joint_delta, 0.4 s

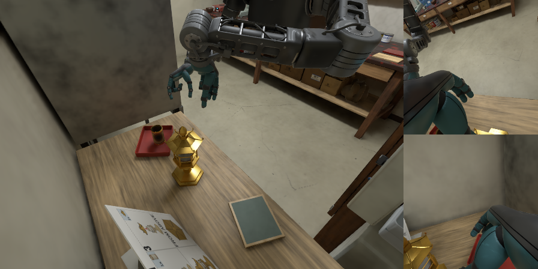R joints 11 15 -36 115 -3 -64 86, 534 -9 266, 30 64 -71, 90 -44 -1, 42, tips 15 8 124, 15 85 126, 7 44 74, -10 40 66. L joints 75 39 -73 86 100 -99 -94, 529 188 343, 21 16 -96, 75 60 26, 73, tips 15 -3 125, 24 -91 125, 6 -90 125, -10 -40 66. Torso joints 530. Camera 847 652 690, -40 -63 -66, -84 55 -2

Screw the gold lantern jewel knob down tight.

done
